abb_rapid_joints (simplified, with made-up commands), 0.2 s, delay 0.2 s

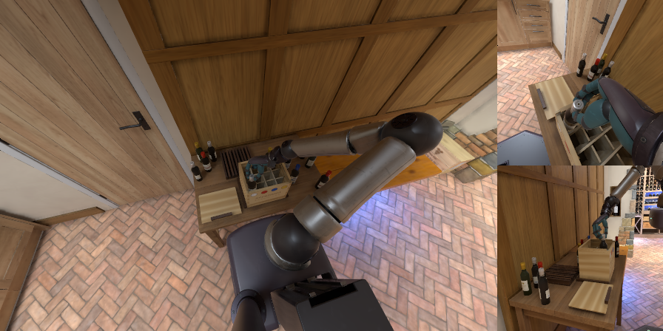R joints 69 59 53 120 -3 24 -61, 393 12 281, -27 30 -91, 74 67 0, 15, tips 14 31 124, 25 61 126, 6 61 125, -10 43 56, -22 42 51. Torso joints 878. Base. Camera 10 134 990, 53 -14 -84, -26 -97 0
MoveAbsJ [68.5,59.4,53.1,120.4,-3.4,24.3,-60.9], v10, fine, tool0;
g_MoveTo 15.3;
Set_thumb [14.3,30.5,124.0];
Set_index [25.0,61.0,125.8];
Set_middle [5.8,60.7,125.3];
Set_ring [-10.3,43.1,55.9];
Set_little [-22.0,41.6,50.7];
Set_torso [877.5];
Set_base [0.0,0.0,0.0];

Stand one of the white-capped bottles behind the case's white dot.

MoveAbsJ [64.7,72.9,44.4,115.2,-8.8,17.6,-66.2], v300, fine, tool0;
g_MoveTo 0.4;
Set_thumb [18.2,56.4,114.1];
Set_index [21.6,45.3,120.0];
Set_middle [5.4,48.7,119.4];
Set_ring [-10.6,42.6,55.5];
Set_little [-21.3,40.8,51.3];
Set_base [-0.2,0.2,0.0];
